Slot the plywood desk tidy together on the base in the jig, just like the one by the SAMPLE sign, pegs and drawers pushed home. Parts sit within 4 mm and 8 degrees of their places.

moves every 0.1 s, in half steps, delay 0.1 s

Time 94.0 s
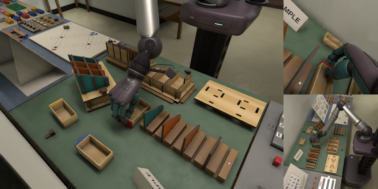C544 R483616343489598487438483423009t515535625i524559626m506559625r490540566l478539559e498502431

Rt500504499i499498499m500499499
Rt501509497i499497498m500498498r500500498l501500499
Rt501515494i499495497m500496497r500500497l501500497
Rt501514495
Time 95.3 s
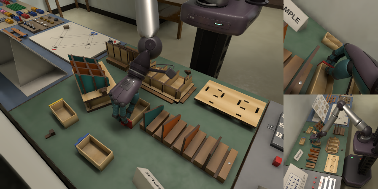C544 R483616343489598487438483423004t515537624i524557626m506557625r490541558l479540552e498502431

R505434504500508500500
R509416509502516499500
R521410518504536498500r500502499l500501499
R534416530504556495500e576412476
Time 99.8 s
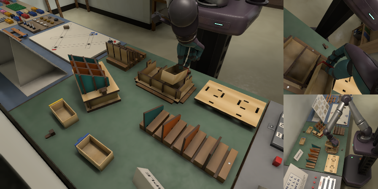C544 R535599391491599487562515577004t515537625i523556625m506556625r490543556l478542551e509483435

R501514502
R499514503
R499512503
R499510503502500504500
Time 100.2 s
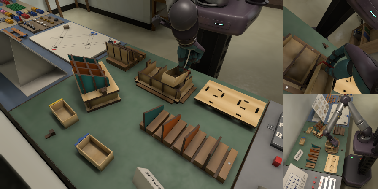C544 R536602391492599488562515577004t515537625i523556625m506556625r490543556l478542551e508485433

hold
hold
hold
hold
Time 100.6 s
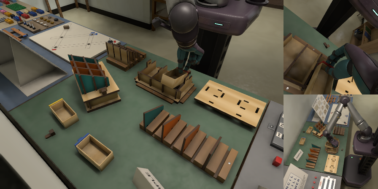C544 R535603391490599489562515577004t515537625i523556625m506556625r490543556l478542551e508485432

R510504515
R519510528
R530512540
R534514543503500496500
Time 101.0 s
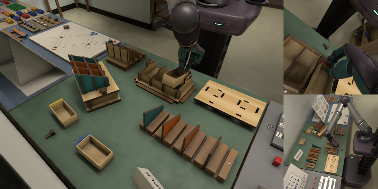C544 R537604393490599489562515577004t515537625i523556625m506556625r490543556l478542551e508485432

R528518535511500490500
R516526521518500483500
R502534504527500479500
R494538492530500475500
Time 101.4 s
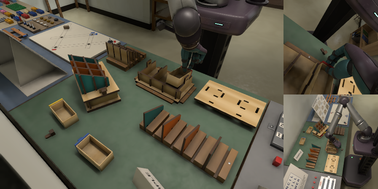C544 R541607398496600495563507578004t515537625i523556625m506556625r490543556l478542551e507487431

R489530488526500480500e466576466
R489520488516500487500t501510497i499495498m500496498e474560480
R492510493508500494500t500504499i500498499m500499499
R496504497t500499500i500501500m500501500
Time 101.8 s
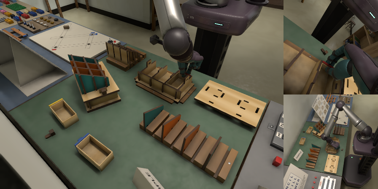C544 R540612397506599508562490577005t515536625i523556625m506556625r490543556l478542551e501499426

Rt500497500i500503500m500503500
Rt500495500i500505500m500505500
Rt500494500i500506500m500506500r500498504l500499504
Rt500496500m500504500l500499503
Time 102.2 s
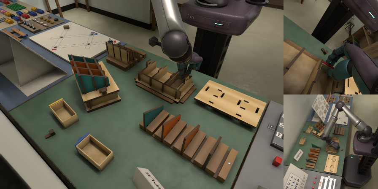C544 R540612396507599509562489577013t515532625i523560625m506560625r490543556l478542551e500501426

Rt500499500i500502500r500498507l501498505
Rr500500504l500500503
Rr500500504l500500503
Rr500500502l500500503
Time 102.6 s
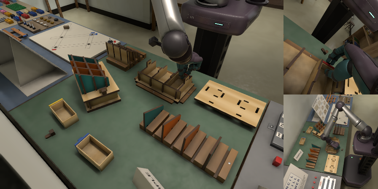C544 R540613396507599509562489577018t515530625i523563625m506563625r490541563l478540556e500501426

Rr500500502l500500502
Rr500500502
Rl501500501
Rr500499501
R501496502
R500482500l500499501
R496464497500498500500e498492517
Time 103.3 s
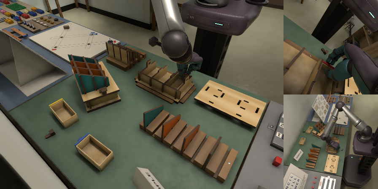C544 R540612396507599509562489577018t515530625i523563625m506563625r490540566l479540559e500501426

R477450483501488502500e496496514
R454442463504476503500e501500497
R424446438505458504500
R402454416506446506500
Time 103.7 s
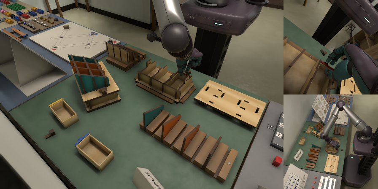C544 R537606394506599509558489580018t515530625i523563625m506563625r490540566l479539560e500500427

R388466403506436508500
R380476396506432508500e540526413
R377484395505430509500
R376490394506430511500
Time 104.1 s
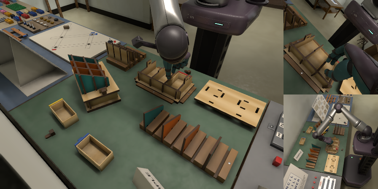C544 R520600380500599513531488594018t515530625i523563625m506563625r490540566l479539560e504503417

R374494394504430512500
R374498394504430512500
R373502397502430512500
R375504396499428512500
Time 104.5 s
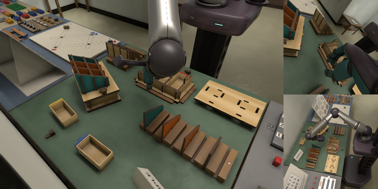C544 R499599363490599513495486599018t515530625i523563625m506563625r490540566l479539560e510509405

R373508397499428512500
R373510397498428513500
R373516397498428513500
R374520399497430511500
